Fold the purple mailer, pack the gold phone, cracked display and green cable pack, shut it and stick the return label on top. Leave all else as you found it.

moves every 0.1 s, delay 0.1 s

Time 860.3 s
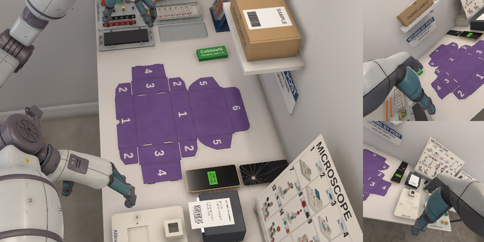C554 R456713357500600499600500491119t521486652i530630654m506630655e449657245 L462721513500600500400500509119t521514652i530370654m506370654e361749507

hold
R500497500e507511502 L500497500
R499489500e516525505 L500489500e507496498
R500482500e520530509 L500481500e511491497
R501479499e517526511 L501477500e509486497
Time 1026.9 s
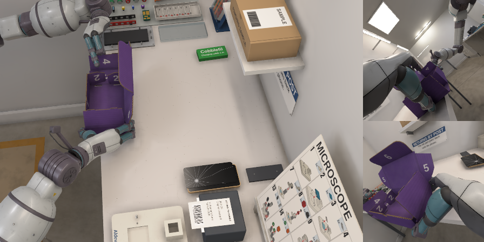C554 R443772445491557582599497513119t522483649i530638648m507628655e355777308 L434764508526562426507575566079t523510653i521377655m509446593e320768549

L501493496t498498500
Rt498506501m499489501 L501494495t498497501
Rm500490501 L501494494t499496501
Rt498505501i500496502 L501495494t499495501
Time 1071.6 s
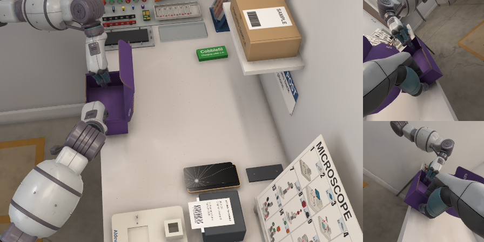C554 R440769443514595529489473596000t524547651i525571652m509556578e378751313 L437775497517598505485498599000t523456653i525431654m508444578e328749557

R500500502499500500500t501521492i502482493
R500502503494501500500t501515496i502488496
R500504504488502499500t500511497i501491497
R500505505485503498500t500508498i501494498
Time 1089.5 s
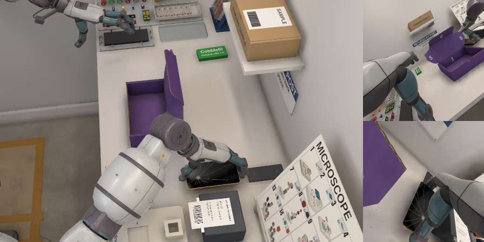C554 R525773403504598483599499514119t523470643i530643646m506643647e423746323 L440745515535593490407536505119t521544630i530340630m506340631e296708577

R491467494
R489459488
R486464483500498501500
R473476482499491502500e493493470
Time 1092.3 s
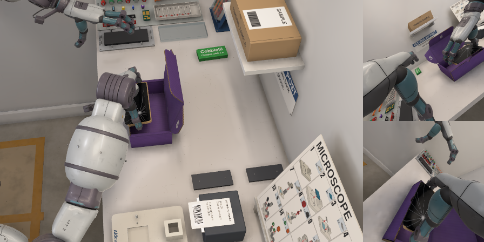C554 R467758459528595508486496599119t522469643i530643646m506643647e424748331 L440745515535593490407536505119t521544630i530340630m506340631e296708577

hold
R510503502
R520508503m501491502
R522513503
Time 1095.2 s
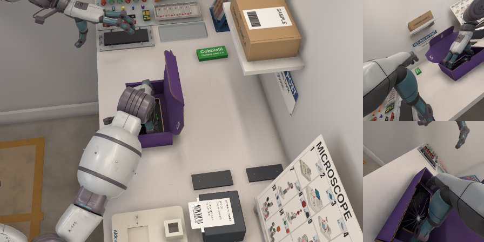C554 R476773460526596508486495599119t522468642i530645644m507645645e422754333 L440745515535593490407536505119t521544630i530340630m506340631e296708577

R491466496500500499500t499506502i500495502m500498500
R483467490t500506503
R476471483500500500500t500500499i500503498m500502499
R471473479t500497499i500505498
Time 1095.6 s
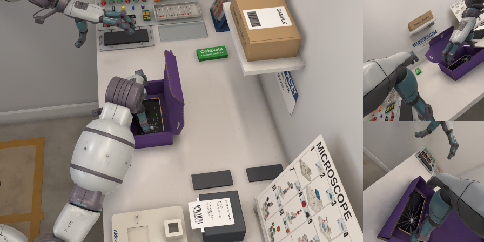C554 R471760457528596509486495599119t521473644i530641645m506643645e424749331 L440745515535593490407536505119t521544630i530340630m506340631e296708577

R476481482
R488491491
hold
hold
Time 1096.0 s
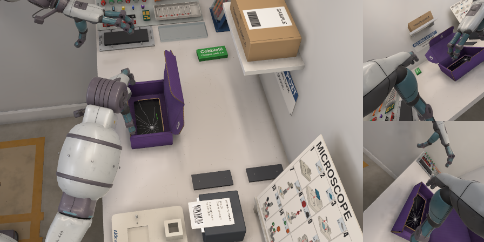C554 R463753451529595509486495599119t521470642i530646643m506646644e423747324 L440745515535593490407536505119t521544630i530340630m506340631e295708577

hold
R498499493502505500500t500504503i500496503m500497503 L509500503501498501500t500496503i500504504m500504504
R497498487504509501500t500507504i500493505m500494505e493503482 L518500504502497502500t501493507i500507507m500507507e525560492
R498498484504511501500t500510506i500490507m500491507 L523501503502498503500t500490510i500510510m500510510e534562488
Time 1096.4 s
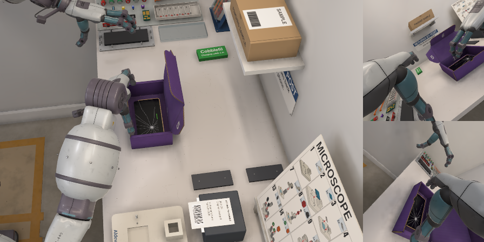C554 R463753450529595509491493599119t521471643i530644645m506645645e423748323 L443745516535593492406535504119t521542631i530342632m506341633e297713577

R499498484504511501500t500509505i500489507m500489507 L523501503502498503500t500489510i500511510m500511510e534549487
R497498484505511501500i500488506m500489506 L523501504502497503500t500489508i500512509m500511509e536543485
R496496479506515501500t500505503i500488505m500488504 L529501505503496504500t500491505i500512508m500512508e543536484
R495496473507519501500t500506503i500488503m500489502 L537502506504495505500i500511508m500511508
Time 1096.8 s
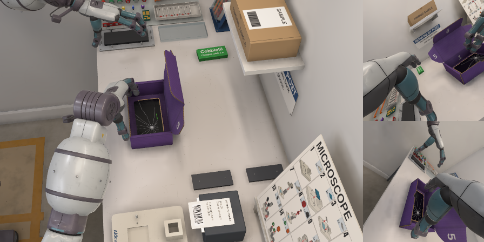C554 R462751443529595511508486599119t521481649i530631653m506632653e419750314 L452746518530595495405530501119t521529643i530355644m506354645e311736571

R495496469508521502500t500508503i500491501m500489500 L543502507505495506500t500497501i500511507m500512507
R495496465509524502500t500510503i500491500m500489500 L550502508505494507500t500498501i500509505m500507504
R494494462510527503500t500511502i500492500m500489500 L555502509506494507500t500497502m500505503
R493494460511529503500i500491500m500489500 L557502510506494507500t500494504i500504502m500503502
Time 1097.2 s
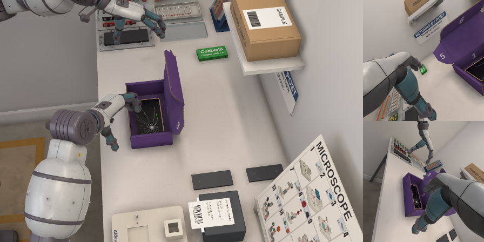C554 R460749429530595513541475588107t521491653i530618655m506618654e410755302 L471748522520598502402520495119t521524646i529368652m506367653e335745563

R492494459511529503500t500507500i500490500m500489500 L557502511507493507500t500491505
R492494460511528503500t500508500i500489500m500489500 L557503511507493507500t500494503m500503500
R493493460511528504500t500510500i500489500m500489500 L558504511507494507500t500489503i500509503m500506501
R493494460511529504500t500511500i500489500m500489500 L558504511508494506500t500499501i501500500m500501500
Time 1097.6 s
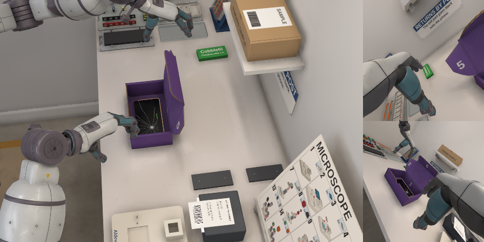C554 R457746412531594517574465558084t521501654i530605655m506605654e398762291 L495749527508599512401509488119t521516651i529371654m506370654e363745550

R494495464510526504500t500510500i500489500m500489500 L557505511508494506500t500498501i500501501m500500501
R496497478506516502500t500510500i500489500m500488500 L556509511507495505500t500502500i500496499m500497500
Rt500510500i500489500m500490500 L554515511506497504500i500497499e543478465
Rt500510500i500494500m500495500 L548528510504498502500e533485468
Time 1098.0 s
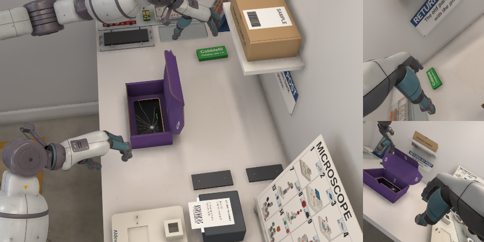C554 R454744400532593519589463528057t521513654i530592655m506591654e391767287 L518752532496598521402500482119t521513652i530372654m506370655e386736535

Rt500510500i500496500m500497500 L539534509
Rt500511500 L521524506502500498500
Rt500502499i500496499 L507508504
Rt501512498i500491498m500495499
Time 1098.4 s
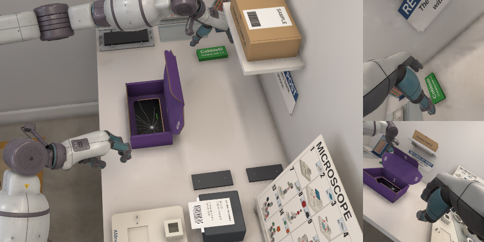C554 R455745400532593518589464529040t521526654i530586655m506586654e391767288 L531762534494597523402499480119t521514652i530370654m506370655e398731523

Rt500502500i501500500m499500500
Rt500502500i500501500m500499500
Rt500508498i500497499m500498499
Rt500501500i500502500m500501500 L501501501
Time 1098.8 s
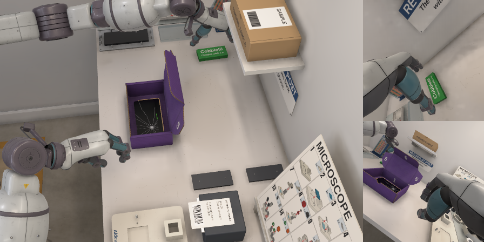C554 R455744400532593518589464529034t521529653i530584654m506585654e391767288 L531762535495597524402500481119t521514652i530370654m506370655e397732523

R500500500 L501501501
hold
R501501500
hold
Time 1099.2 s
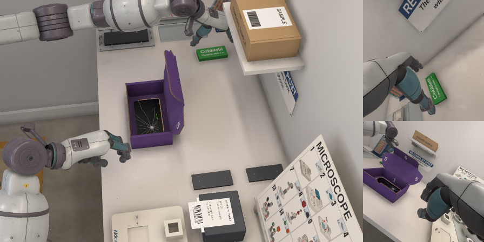C554 R455744400532593518589464529034t521531653i530585654m506585654e391767288 L531763535495597524402500481119t521514652i530370654m506370655e397732523

hold
L500511500
L500522500
R500500500 L500527500
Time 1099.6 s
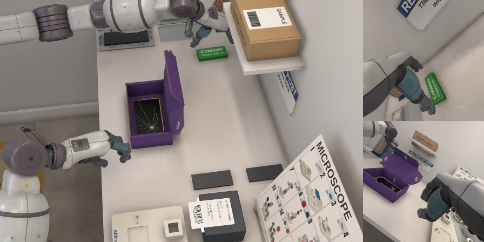C554 R455744400532593518589464529034t521531653i530585654m506585654e391767288 L531766535495597524402500480119t521514652i530370654m506370655e397733523

L501523500
L500518500
L500514499
L500513499
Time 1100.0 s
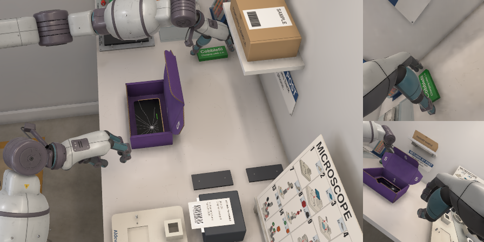C554 R455745400532593518589464529034t521531653i530585654m506585654e391767288 L531775535495597524402500480119t521514652i530370654m506370655e396737522

L500512500
L500507500
hold
hold
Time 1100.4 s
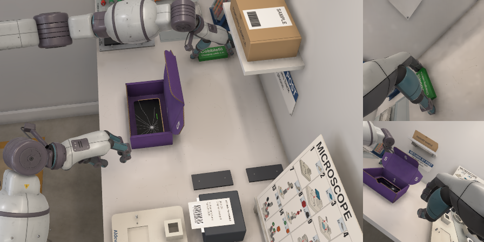C554 R455745400532593518589464529034t521531653i530585654m506585654e391767288 L531779535495597524402500480119t521514652i530370654m506370655e396739521

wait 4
L499499500
hold
hold
hold
L500499500t500491502i500503501m500503500
Lt500488502i500507501m500507500
